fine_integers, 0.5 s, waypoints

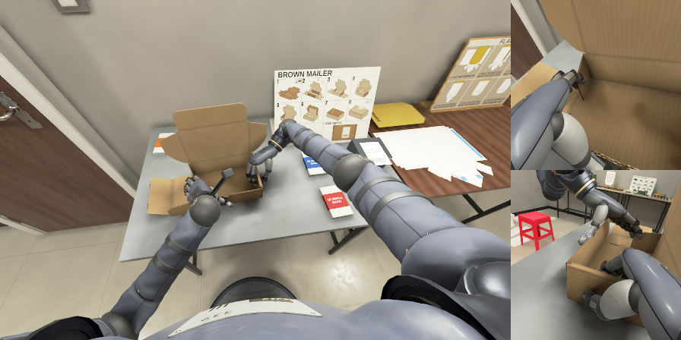R 492 -63 36, -56 13 -82, -16 95 26, 4, tips 23 41 122, 21 60 125, 4 60 124, -13 56 121, -27 61 109. L 466 101 41, 34 -28 -90, -69 -72 -3, 96, tips 16 36 107, 21 -129 107, 4 -131 108, -12 -131 104, -31 -125 83. Base. Head -6 54. Camera 116 -9 629, 59 -6 -81, -11 -99 0
49186,-6271,3643,3072,-25302,-2797,404,2255,4086,12245,2074,6021,12519,390,5959,12377,-1272,5590,12092,-2700,6083,10916,46641,10136,4118,27253,-11000,6414,9600,1582,3600,10677,2121,-12894,10712,379,-13089,10809,-1237,-13065,10416,-3068,-12504,8332,0,0,0,-1063,9413

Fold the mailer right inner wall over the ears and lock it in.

48478,-6369,2134,2643,-24424,-2461,0,2263,4177,12249,2065,5911,12517,449,5876,12346,-1259,5514,12061,-2750,6148,10914,46979,10143,4107,27275,-10912,6537,9600,1537,3597,10642,281,-13773,9517,1878,-10813,11443,-1269,-13132,10390,-3044,-12519,8328,0,0,-3,-1035,9405
